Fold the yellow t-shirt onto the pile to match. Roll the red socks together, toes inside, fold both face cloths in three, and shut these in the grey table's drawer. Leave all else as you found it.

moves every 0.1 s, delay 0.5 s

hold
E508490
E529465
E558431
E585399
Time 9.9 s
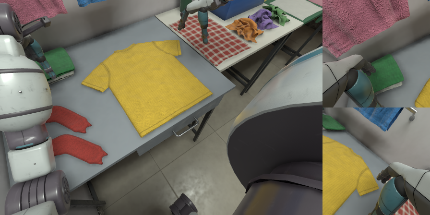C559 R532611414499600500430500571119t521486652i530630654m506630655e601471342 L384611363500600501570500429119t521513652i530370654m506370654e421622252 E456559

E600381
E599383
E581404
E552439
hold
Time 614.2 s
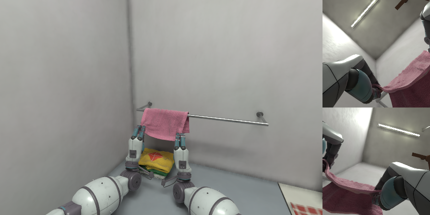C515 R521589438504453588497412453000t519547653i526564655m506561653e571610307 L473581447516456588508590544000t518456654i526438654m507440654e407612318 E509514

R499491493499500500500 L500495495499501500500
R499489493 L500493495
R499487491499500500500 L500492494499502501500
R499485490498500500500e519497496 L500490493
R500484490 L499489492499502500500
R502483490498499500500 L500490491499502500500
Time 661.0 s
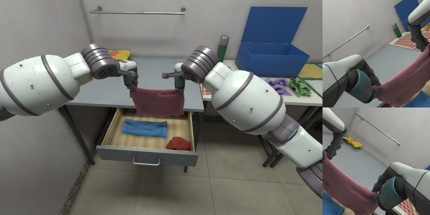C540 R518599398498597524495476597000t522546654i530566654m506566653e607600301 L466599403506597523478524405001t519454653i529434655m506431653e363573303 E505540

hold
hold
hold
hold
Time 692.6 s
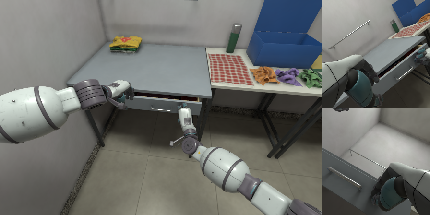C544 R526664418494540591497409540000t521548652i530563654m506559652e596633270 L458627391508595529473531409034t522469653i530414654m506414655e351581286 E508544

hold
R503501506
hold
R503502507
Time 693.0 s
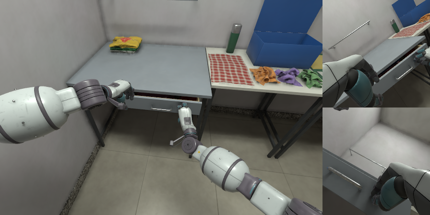C544 R526664418494540591497409540000t521548652i530563654m506559652e596633271 L458627391508595529473531409034t522469653i530414654m506415655e351581286 E508544

R504502508
R504502508
R504502508
R504502508
R504501508
R504501508
R503502508
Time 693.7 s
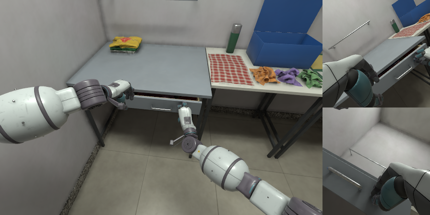C544 R526664419494540591497409540000t521548652i530563654m506559652e595632271 L458627391508595529473531409034t522469653i530414654m506415655e351581286 E508544

R503502508
R503502507
R504502507
R504502508
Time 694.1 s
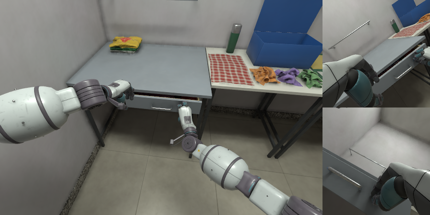C544 R526664420494541591497409540000t521548652i530563653m506559652e595632272 L458627391508595529473531409034t522469653i530414654m506414655e351581286 E508544

R504501508
R503501508
R503502507
R504502508
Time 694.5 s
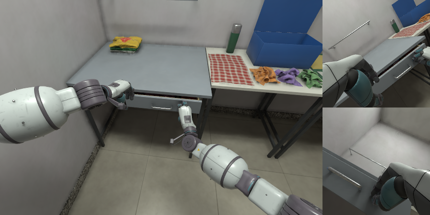C544 R526664421494540591497409540000t521548652i530563654m506559652e594632272 L458627391508595529473531409034t522469653i530414654m506414655e351581286 E508544

hold
R504502508
hold
R504501508
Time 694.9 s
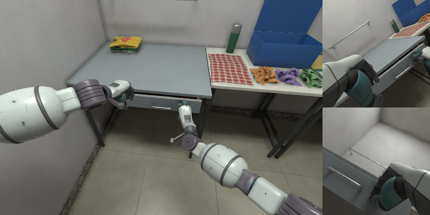C544 R526664422494540591497409540000t521548652i530563653m506559652e594631273 L458627391508595529473531409034t522469653i530414654m506415655e351581286 E508544

R504501508
R504502508
R504502508
hold
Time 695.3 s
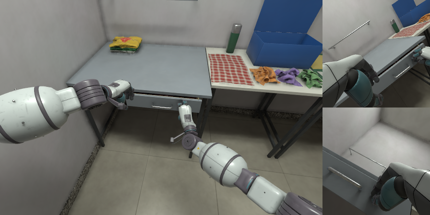C544 R527664423494540591497409540000t521548652i530563653m506559652e594631274 L458627391508595529473531409034t522469653i530414654m506415655e351581286 E508544

R504502508
R504502508
R504502508
R504501507
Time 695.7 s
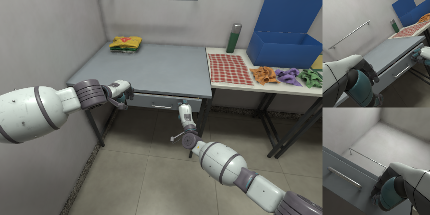C544 R527664424494540591497409540000t521548652i530563653m506559652e593631275 L458627391508595529473531409034t522469653i530414654m506414655e351581286 E508544

R504501507
R504502508
R504502508
R504502508
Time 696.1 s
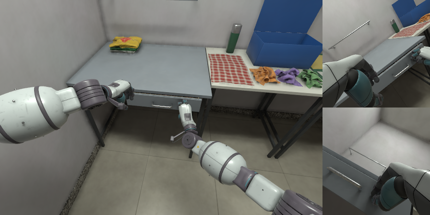C544 R527664425494540591497409540000t521548652i530563653m506559652e592631275 L458627391508595529473531409034t522469653i530414654m506415655e351581286 E508544

hold
R504502507
R504502507
R504502508
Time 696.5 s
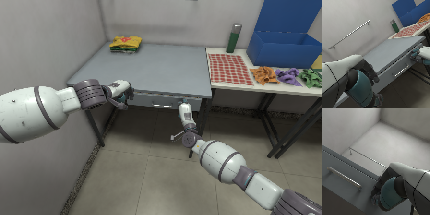C544 R527664426494540591497409540000t521548652i530563653m506559652e592630276 L458627391508595529473531409034t522469653i530414654m506415655e351581286 E508544

R504501508
R504501508
hold
R504501507
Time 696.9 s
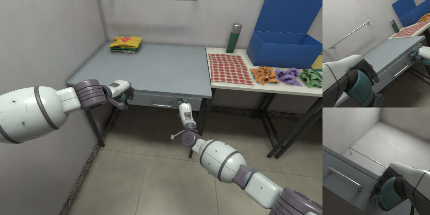C544 R527664427494540591497409540000t521548652i530563653m506559652e592630277 L458627391508595529473531409034t522469653i530414654m506415655e351581286 E508544

R504501508
hold
R504501508
hold
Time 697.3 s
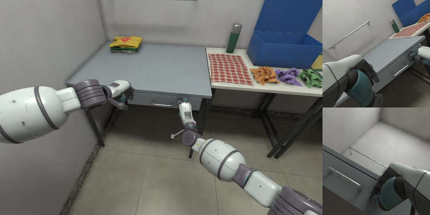C544 R527664428494541591497409540000t521548652i530563653m506559652e591630277 L458627391508595529473531409034t522469653i530414654m506415655e351581286 E508544

R504501508
R504501508
R504501508
R504501507
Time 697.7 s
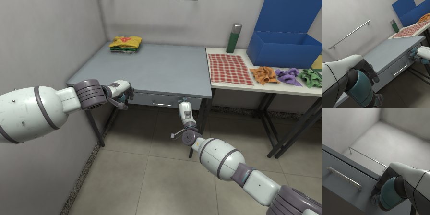C544 R527664429494541591497409540000t521548652i530563653m506559652e590629278 L458627391508595529473531409034t522469653i530414654m506415655e351581286 E508544

R504501507
R504502508
R504502509
R504502510i500502501
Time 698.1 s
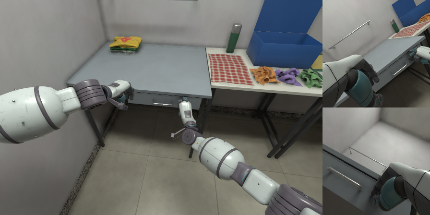C544 R527664430494541591497409540000t521548652i530563653m506559652e590629279 L458627391508595529473531409034t522469653i530414654m506415655e351581286 E508544

hold
R502502501t500503499
hold
hold
hold
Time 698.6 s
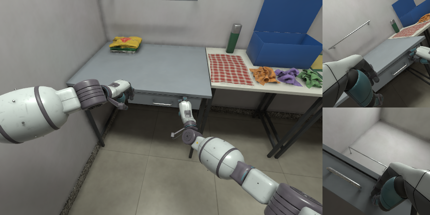C544 R527664431493540591497409540000t521548652i530562653m506558651e589629280 L458626391508595530473531409034t522469653i530414654m506414655e351581286 E508544

hold
hold
R502501499t500497501i500507502m499510504 Lt500504500i500497500m500496500
R502500495t499474504i501532506m499527507 Lt500507500i500493500m500493500
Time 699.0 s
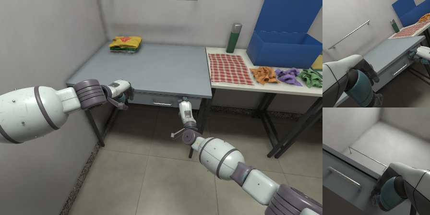C544 R527664430494541591497409541000t521548652i530563654m506559652e590629278 L458627391508595529473531409034t522469653i530414654m506414655e350581285 E508544

R501500493499500500500t499447502i501554503m498560505 Lt500510500i500490500m500490500
R500497492t501447499i502558499m498563501 L501500499t500511500i500489500m500489500
R500495494499501500500t501460495i501558492m501558497 Lt500512500i500489500m500489500
R501494498t501482496i499546487m502546494 Lt500512500i500489500m500489500
R501494497499500500500i497534487m502540493 L500501501501500500500t500512500i500489500m500489500
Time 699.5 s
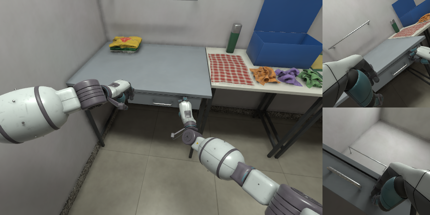C544 R528664430494541591497409541000t521548652i530564654m506560652e590629278 L458627391508595529473531409035t522470653i530414654m506414655e351581286 E508544

R500489495t501498500i497531487m502536493 Lt500511500i500489500m500489500
R500485492500500501500i498529487m501532493 Lt500511500i500489500m500489500
R499482488500500501500i498520490m501531492 L500497497t500511500i500489500m500489500
R499482483501500500500i500497501m500533491 L500498496t500512500i500489500m500489500
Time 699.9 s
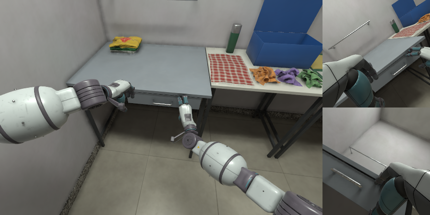C544 R527665424494542591497409542097t521493654i532614658m505607656e593631274 L458626391508595530473531409061t521482653i530401655m506401655e350581286 E508544

R501487482500500499500i501484508m499527492 L500498496t500511499m500489499
R500497483496500499500i502482509m498491504 L501501499501500500500t500510499i500490499m500489500
R500494484494501499500m499479507e515500487 L501501501m500493500
R501490482493501500500i501496501m499477507 Lt500504499
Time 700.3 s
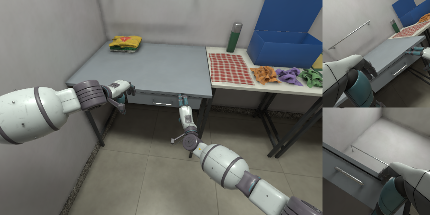C544 R527667420494546589497411546119t521486652i529646646m507623655e595632270 L458627390508595530473531409088t521496653i530387655m506387655e350581284 E508544

R501487480492501500500 L500498498
R502485481492501500500 L501498498501500499500
R501483482491501499500m500498501
R501483482491501499500 L501501500
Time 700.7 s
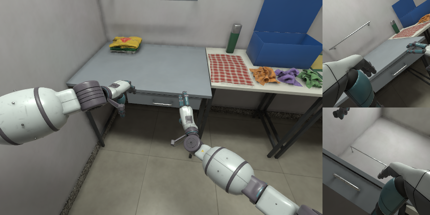C544 R527662415494548588497412548119t522486652i529634652m507654647e599634265 L458626390508595531473532409116t521510653i530375654m506373655e350581285 E508544

R501481482491500500500e522484501 L500500499
R502481482491501500500e522482503 L501500498501500500500
R503480483491501500500
R501482484490501500500 L501499499501500500500
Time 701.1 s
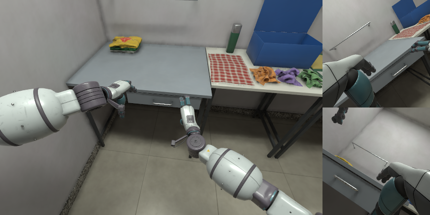C544 R528657407496557582498418557119t522486652i530629653m506631654e606632261 L458626390509594532473533409119t521514652i530370653m506370655e350581285 E508544

R502482485490501499500
R501483485491501499500 L500500499
R503483486492501500500 L500500499501500500500
R502485487492501500500e512484506 L501500498
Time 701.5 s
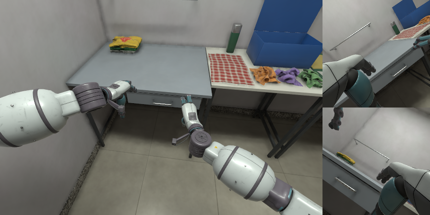C544 R529650399497567574498425567119t522486652i530630653m506630655e614627260 L459626389509594532474534410119t521514652i530370653m506370655e350582284 E508544

R502484489492501500500
R502485490492501500500
R502486491493500500500 L500500500
R502486491493500500500 L501499499501500499500
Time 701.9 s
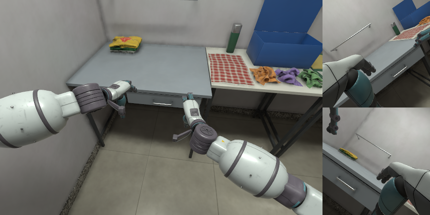C544 R529644392499576565498435576119t522486652i530630653m506630655e620621262 L459626389509594533474535410119t521514652i530370653m506370655e350582284 E508544

R502487492494501500500
R502488493495501500500
R502490494495501500500
R502490495495500500500 L500500499
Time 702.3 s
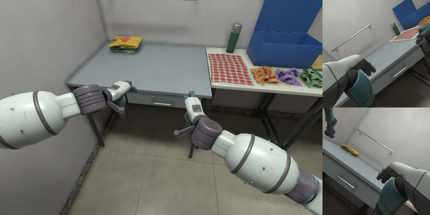C544 R530638387499582557499443582119t522486652i530630653m506630655e624615264 L459626388509594534474535410119t521514652i530370653m506370655e350582284 E508544

R501491495495500500500
R501492495496500500500e503491506
R501493495496501500500e503492506 L500500500501500500500
R501493496497501500500
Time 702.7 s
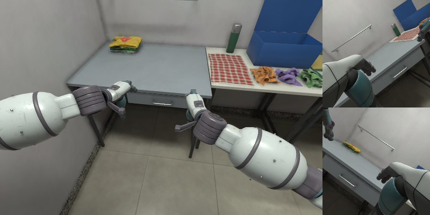C544 R531633383500587550500450587119t522486652i530630653m506630655e626612266 L459626388510593535474536411119t521514652i530370653m506370655e350582283 E508544

R501493497497500500500
R501496498498500500500 L500499500
hold
R500500500
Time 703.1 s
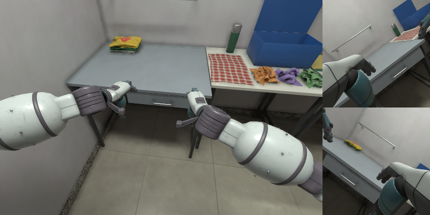C544 R531630381500590544500456590119t522486652i530630653m506630655e627609268 L459626388510593535474536411119t521514652i530370653m506370655e349582283 E508544

hold
hold
hold
hold
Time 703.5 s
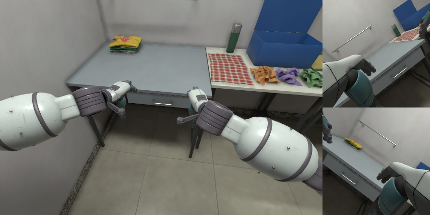C544 R532627379500591541501459591119t522486652i530630653m506630655e628606269 L459625388510593536474537411119t521514652i530370653m506370655e349582283 E508544

hold
hold
hold
hold
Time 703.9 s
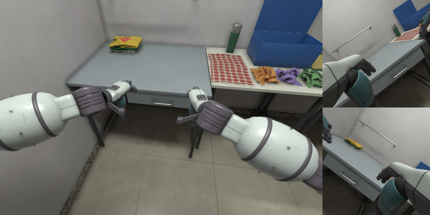C544 R532627379500591541501459591119t522486652i530630653m506630655e628606269 L459625388510593536474537411119t521514652i530370653m506370655e349582283 E508544

hold
hold
hold
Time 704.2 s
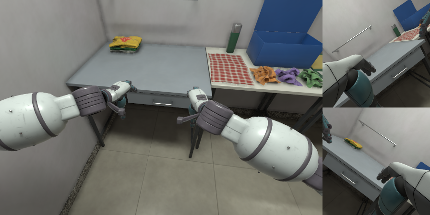C544 R532627379500591541501459591119t522486652i530630653m506630655e628606269 L459625388510593536474537411119t521514652i530370653m506370655e349582283 E508544

hold
hold
hold
hold
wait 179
done
